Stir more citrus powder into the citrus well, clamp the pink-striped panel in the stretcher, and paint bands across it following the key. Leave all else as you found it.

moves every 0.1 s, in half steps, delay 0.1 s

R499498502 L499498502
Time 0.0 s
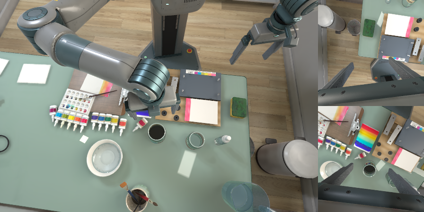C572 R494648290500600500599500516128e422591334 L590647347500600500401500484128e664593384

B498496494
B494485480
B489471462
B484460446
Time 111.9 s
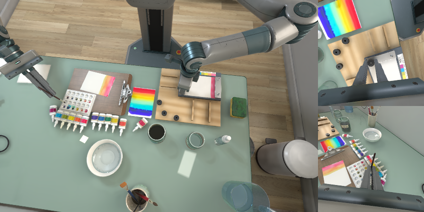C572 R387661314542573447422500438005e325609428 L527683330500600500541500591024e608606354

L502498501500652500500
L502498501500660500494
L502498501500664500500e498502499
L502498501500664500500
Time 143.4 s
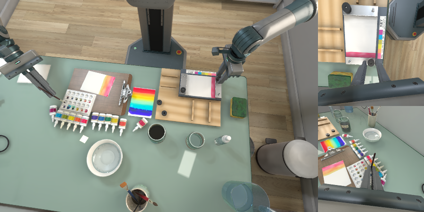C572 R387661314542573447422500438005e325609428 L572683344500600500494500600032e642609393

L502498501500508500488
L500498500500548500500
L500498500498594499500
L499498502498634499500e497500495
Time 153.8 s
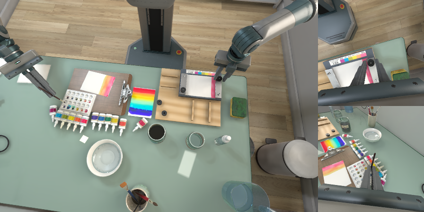C572 R387661314542573447422500438005e325609428 L572683344500600500600500496032e642609393

L500500503500334500500
L500498503499334502500
L499498502499334502500e497500497
L500498500499336502500
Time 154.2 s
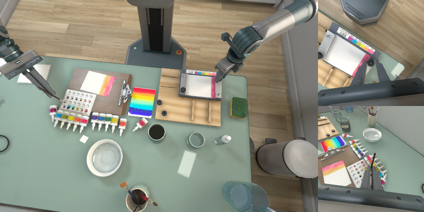C572 R387661314542573447422500438005e325608428 L572683344500600500568500573032e642609393

L500498500500336500500
L502498501500366500500e498498496
L500498503500410500500
hold
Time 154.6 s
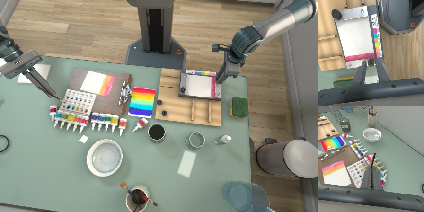C572 R387661314542573447422500438005e325609428 L572683344500600500502500600032e642609393

hold
hold
hold
hold
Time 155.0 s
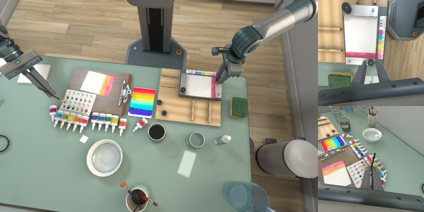C572 R387661314542573447422500438005e325608428 L572683344500600499494501600032e642609393

L502498501500508500486
L502498501500546500500
L502498501500592500500
L502498501500630500500
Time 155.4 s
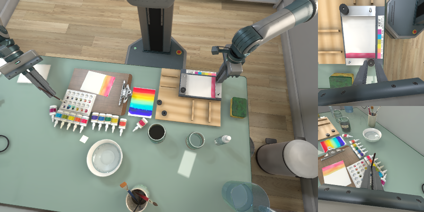C572 R387661314542573447422500438005e325608428 L572683344500600499503501600024e642609393

L502498501501650498491e500496497
L502498501501656498500
L500498503501658498500
L502500501501660498500
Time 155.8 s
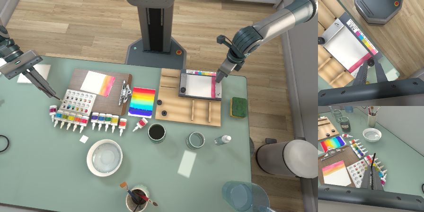C572 R387661314542573447422500438005e325608428 L572683344500600500571500571024e642609393

L502500501498660499500
L502500501498660499500e497498497
L502502501498660499500
L502502501500660497500
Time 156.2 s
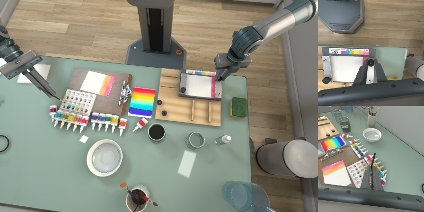C572 R387661314542573447422500438005e325609428 L572683344500600500600500496024e642610393

L499504502500660497500
L499504502500660497500e498498493
L499504502500662497500
L500506503500662500500
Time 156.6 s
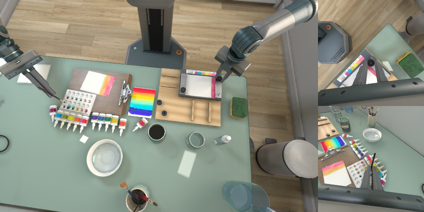C572 R387661314542573447422500438005e325609428 L572683344500600500556500417024e642609393

L500506503500662500500
L500506503500660500500e498500499
L500508503500660500500
L500508503500654500500
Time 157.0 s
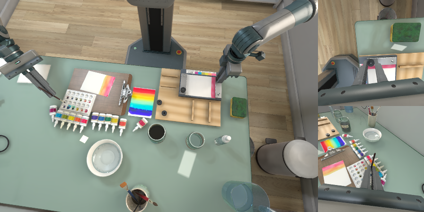C572 R387661314542573447422500438005e325608428 L572683344500600500487500401024e642609393

L500508503500630500500
L500508503500602500500
L500508503500580500500e495500493
L500508503500570500500e495498493
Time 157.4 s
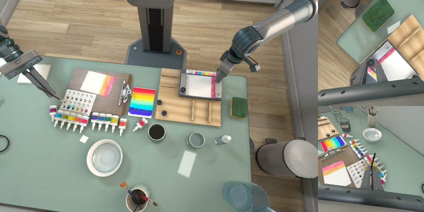C572 R387661314542573446422500438005e325609428 L572684344500600500425500434024e642609393

L500508503500566500500e495498493
L500508503500564500500e495498496
Re501508496 L500508503500564500500
L500508503500564500500e497504495
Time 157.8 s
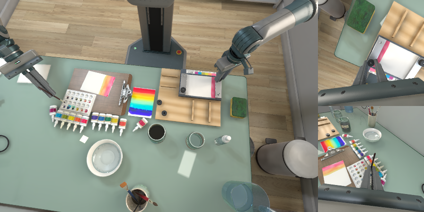C572 R387661314542573447422500438005e325609428 L572684344500600500407500463024e642608393

L500508503500564500500e497504497
Re500496500 L502506501500560500500
L502506501500550500490
L500506503500538500500
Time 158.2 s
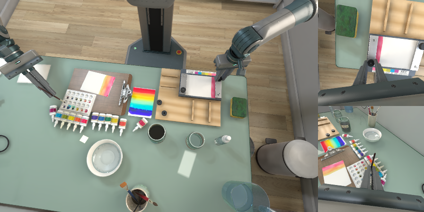C572 R387661314542573446422500438005e325609428 L572684344500600500400500493023e642608393

L500506503500530500500
L500506503500526500500
L502500501500494500500
L502500501500486500500
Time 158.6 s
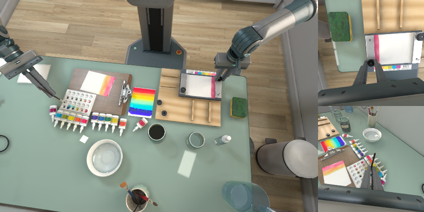C572 R387661314542573447422500438005e325608428 L572684344500600500400500505023e642608393

hold
hold
hold
L502500501500496500510
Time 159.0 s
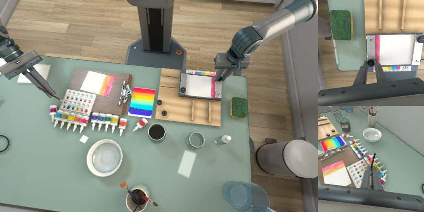C572 R387661314542573447422500438005e325608428 L572684344500600500400500499023e642608393

L502498501500498500509
hold
hold
L502498501500498500500
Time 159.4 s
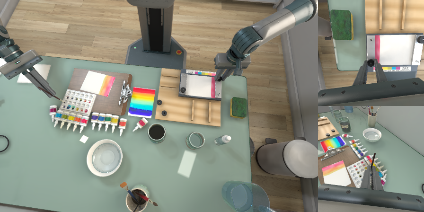C572 R387661314542573447422500438005e325608428 L572684344500600500400500499032e642608393

hold
L497488500500496500516
L493470496500492500500
L470462483500470500500
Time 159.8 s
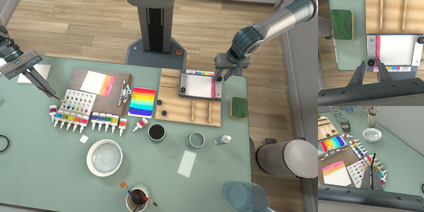C572 R387661314542573447422500438005e325608428 L572683344500600500400500497048e642608393

L437466461500436500500
L402480440500402500500e430474393
L380490425500380500500e404470372
L368496418500366500500e389470367
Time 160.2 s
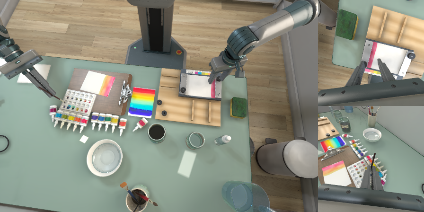C572 R387661314542573446422500438005e325608428 L561679337500600500409500458048e634604380

L361498414499360502500
L359498413499356502500
L358500412499354502500
L356500410499354502500e361488396
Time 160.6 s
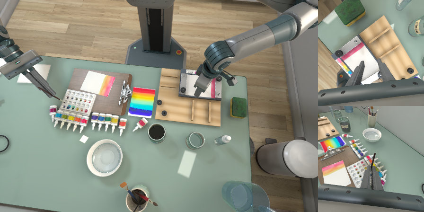C572 R387661314542573447422500438005e325609428 L540678323501600501460501408048e616601361

L356500410499352502500
L359500413497356500500
L364498417497360500500
L379498424497376500500
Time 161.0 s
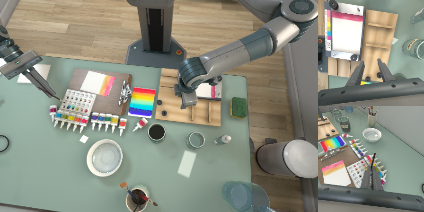C572 R387661314542573447422500438005e325608428 L522679311501600501525501403048e600600350

L403498438499398502500
L433500458499428502500
L462500477499458502500
hold
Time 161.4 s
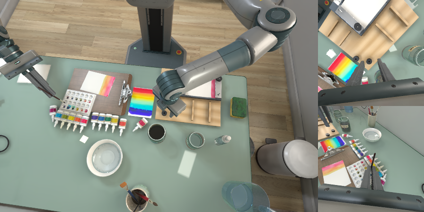C572 R387661314542573447422500438005e325608428 L507679302500600501570501429048e582600342

L495498496497492500500
hold
hold
hold
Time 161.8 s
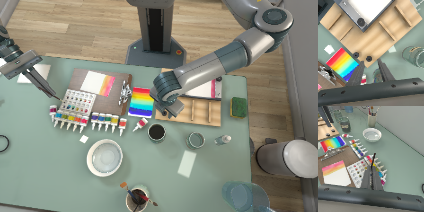C572 R387661314542573446422500438005e325608428 L505679301500600500574500433048e580600341

hold
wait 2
L504498501
hold
hold
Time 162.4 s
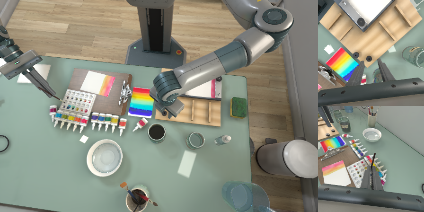C572 R387661314542573447422500438005e325608428 L505679301500600500574500433048e580600341

L503498503
hold
hold
L498508509499500502486
L494522516500500503500e497508497
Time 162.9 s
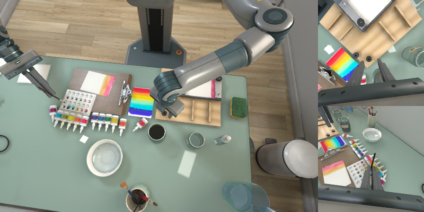C572 R387661314542573447422500438005e325608428 L506679301500600500574500433048e580600341

L494538516
L497550510
L498554506500500500500
L500552503
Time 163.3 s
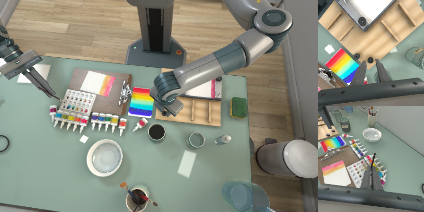C572 R387661314542573447422500438005e325608428 L505683302499600500574501433034e580601341

L502538501
hold
L502508501
L503502503500500500486
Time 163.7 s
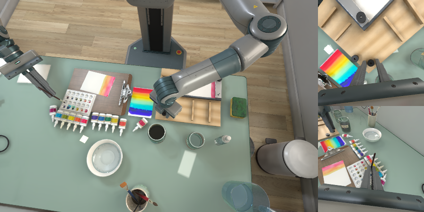C572 R387661314542573447422500438005e325608428 L505690302500600500574500433034e579605341

hold
hold
hold
L502496501500500500493
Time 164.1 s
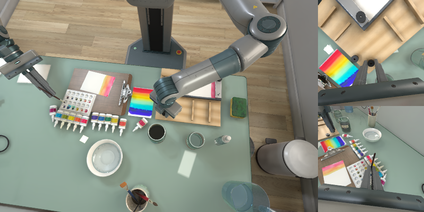C572 R387661314542573447422500438005e325608428 L505690303500600500574500433025e579605341

L502478501500500500504
L503456503500498500500
L518428507500482500500
L538416513500460500500
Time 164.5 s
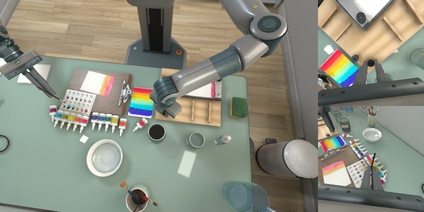C572 R387661314542573447422500438005e325608428 L505687303500600500574500433025e580603341

L571432524500426500500
L600458533500396500500e591468541
L621484542502374501500e604478550
L632494544502362501500
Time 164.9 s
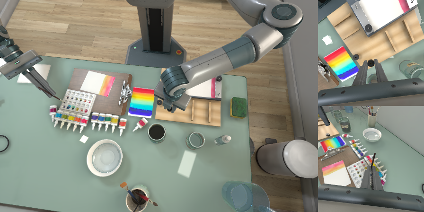C572 R387661314542573447422500438005e325608428 L515678306500600500594500465025e592597346

L634500545502358501500
L634500545503356500500
L634502545503356500500
L634502545503354500500e600500577
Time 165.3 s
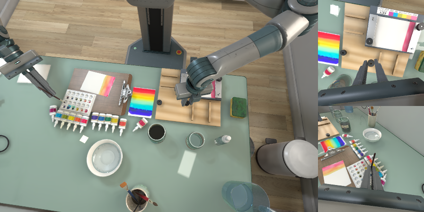C572 R387661314542573447422500438005e325608428 L532678311499600499596501528025e605596354

L634502545501354498500
L632502547501356498500
L628500546501360498500
L621502542503370500500
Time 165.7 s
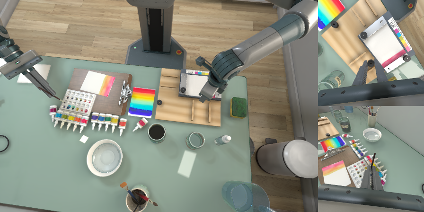C572 R387661314542573447422500438005e325609428 L552678318499600500551501586025e621596367

L597506533503396500500
L571512524501424498500
L541510516501456498500
hold
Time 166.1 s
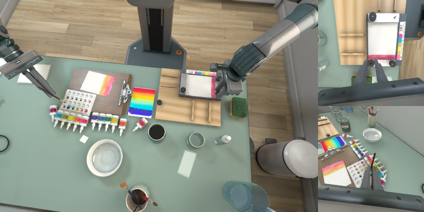C572 R387661314542573446422500438005e325609428 L568679324499600500494500600025e632599379

hold
hold
hold
hold
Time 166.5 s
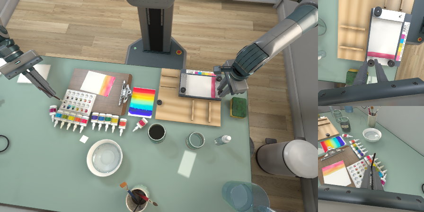C572 R387661314542573447422500438005e325609428 L570680325500600500484500599025e634600380

hold
hold
L497498500
hold
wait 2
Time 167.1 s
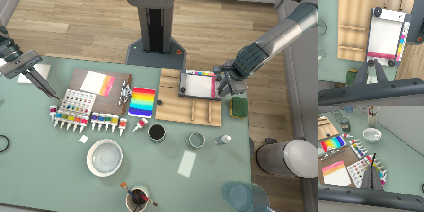C572 R387661314542573447422500438005e325609428 L570680324500600500484500599025e633600380

hold
L500500503
hold
L500502503
hold
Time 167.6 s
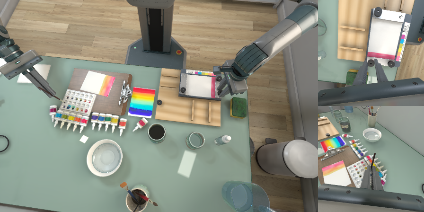C572 R387661314542573447422500438005e325609428 L570680324500600500484500599025e633600380

hold
L500504503e498492499
L500508503e497498495
L499512502e497498495
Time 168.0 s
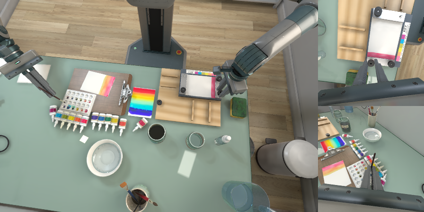C572 R387661314542573447422500438005e325608428 L570681325500600500484500599025e633600380

L499514502
L500516503
L502514501
hold
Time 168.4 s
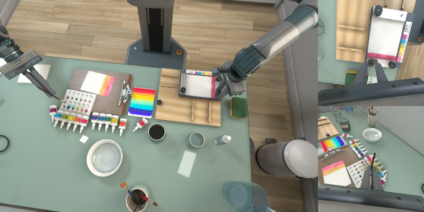C572 R387661314542573447422500438005e325608428 L570683324500600500484500599025e633600380

L500498503
hold
hold
hold
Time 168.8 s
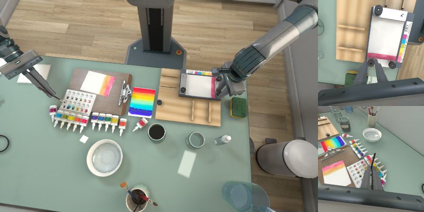C572 R387661314542573447422500438005e325608428 L570683324500600500484500599025e633600380

hold
R500498503
L500498503500514500500
L500498503499556502500
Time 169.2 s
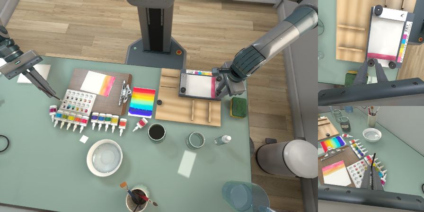C572 R387661314542573447422500438005e325608428 L570683324500600500485500599025e633600380

L500498503499602502500
L500500503499636502500e500502500
L500500503499654502500
L500500503497660500500
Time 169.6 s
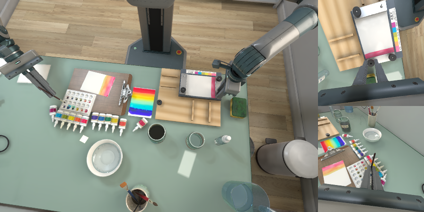C572 R387661314542573447422500438005e325608428 L570683325499600500532500595025e633601380

L500500503497664500500
L502500501499664502500e498504496
L502500501499664502500
L502502501499664502500
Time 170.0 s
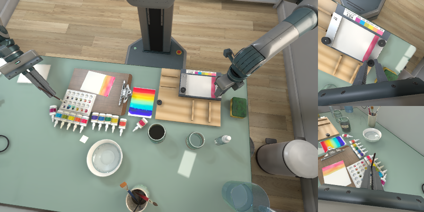C572 R387661314542573446422500438005e325608428 L570683325500600500596500529025e633602380

L502502501499664502500e500500500
L502502501499666502500
L499502502499666502500
L499502502499666502500
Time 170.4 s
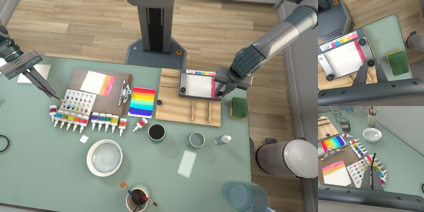C572 R387661314542573447422500438005e325608428 L570683325500600500585500447025e634602380

L499502502500664500500e497504495
L499502502500664500500
L499502502500664500500e497502495
L499502502499664502500
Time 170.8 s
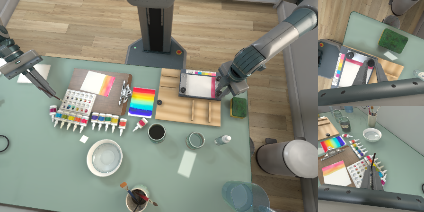C572 R387661314542573447422500438005e325608428 L570683325500600500516500401025e634602380

L499502502499666502500e500498500
L500502503499666502500
L499502502499666502500
L499502502500664500500
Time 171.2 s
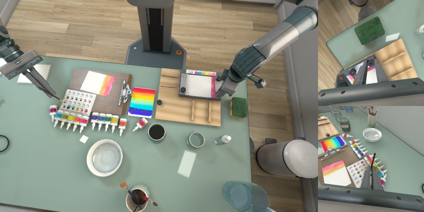C572 R387661314542573447422500438005e325608428 L570683324500600500436500423025e634603380

L499502502500664500500e498502496
L500502503499664502500
L500502503499666502500
L500502503499650502500e500500500
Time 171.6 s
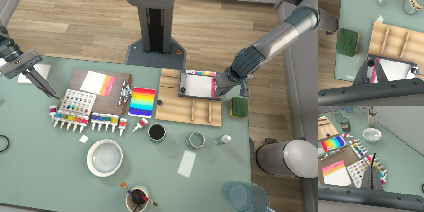C572 R387661314542573447422500438005e325608428 L570683324500600500400500498025e634603380

L500502503500570500500
L500502503500478500510
L500502503500400500507
L500500503500358500500e497496497
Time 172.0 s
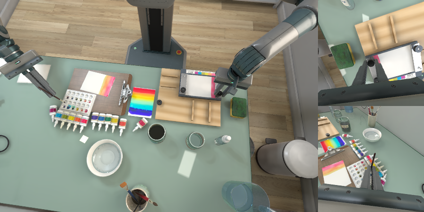C572 R387661314542573447422500438005e325609428 L570684325500600500401500514032e634603380

L500496500500342500500
L499492502500338500500
L500494503502336501500
L500494503502336501500e500494500
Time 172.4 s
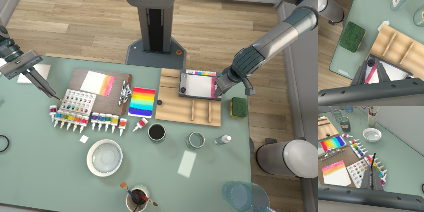C572 R387661314542573446422500438005e325609428 L570683325500600500423500437032e634603380

L502498501502334501500
L502498501500336500500
L500498500500336500500
L500498503500336500500e498496499
